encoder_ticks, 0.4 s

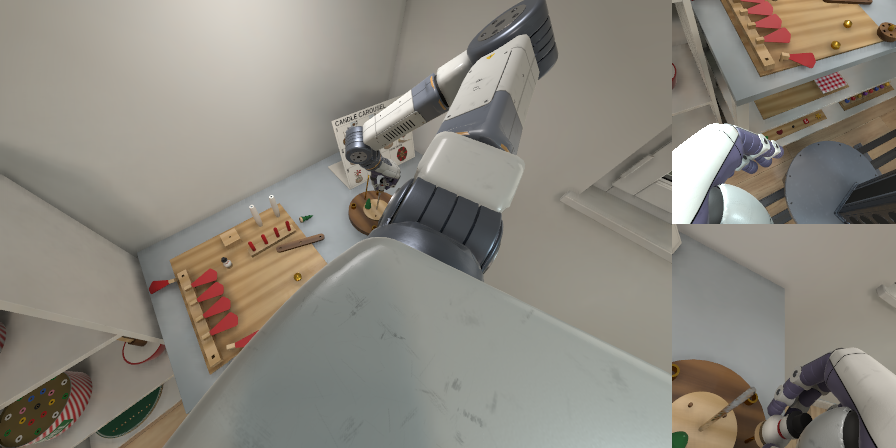R joints 3 104 -47 112 68 -79 156, 245 -608 971, -1 -1 -100, -64 -77 2, 19, tips 15 29 125, 24 64 125, 6 63 125, -10 42 59, -22 40 54. L joints -57 39 48 133 95 -92 -11, 151 333 1006, -57 -37 -74, -79 49 37, 96, tips 15 12 123, 21 -106 124, 4 -106 125, -13 -107 122, -28 -104 102. Torso joints 821. Base. Head -58 55. Camera 88 -61 1521, 30 -49 -82, -85 -53 0
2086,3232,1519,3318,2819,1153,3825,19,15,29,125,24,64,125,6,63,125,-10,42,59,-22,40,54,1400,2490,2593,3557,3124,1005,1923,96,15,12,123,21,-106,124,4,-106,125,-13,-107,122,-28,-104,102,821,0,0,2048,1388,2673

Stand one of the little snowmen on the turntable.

2058,3117,1518,3237,2742,1145,3839,5,15,35,123,24,61,124,6,59,124,-10,42,59,-21,40,55,1399,2490,2594,3557,3124,1005,1922,96,15,12,123,21,-106,124,4,-106,125,-13,-107,122,-28,-104,102,821,0,0,2048,1389,2673
